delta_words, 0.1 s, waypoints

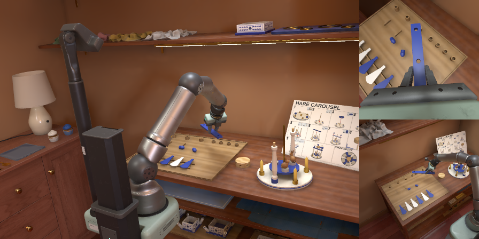R 116 659 1732, -16 86 48, 95 0 32, 29. Camera 1594, -3 32 95, 100 10 0

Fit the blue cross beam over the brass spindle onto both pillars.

R right 48 up 24 near 54 cw 10 close 29
